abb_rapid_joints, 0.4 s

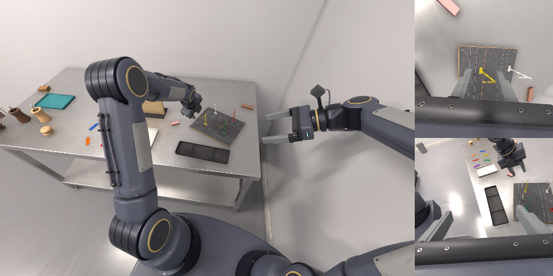R joints -1 21 3 97 41 68 80, 448 -45 309, -5 86 -51, 99 -1 -11, 110. L joints 0 37 -10 90 -23 26 85, 612 287 124, 45 2 -89, 88 -21 43, 41. Torso joints 509. Camera 44 25 716, 58 20 -79, 33 -94 0
T_ROB_R: MoveAbsJ [-0.7,21.3,3.4,97.3,41.5,68.0,80.2], vmax, fine, tool0;
T_ROB_R: g_MoveTo 110.0;
T_ROB_L: MoveAbsJ [0.0,36.8,-10.0,89.6,-23.2,26.1,85.3], vmax, fine, tool0;
T_ROB_L: g_MoveTo 40.8;
Set_torso [509.4];

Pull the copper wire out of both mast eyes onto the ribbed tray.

T_ROB_L: MoveAbsJ [1.2,41.0,-9.9,86.9,-22.8,24.4,84.8], vmax, fine, tool0;
T_ROB_L: g_MoveTo 21.7;
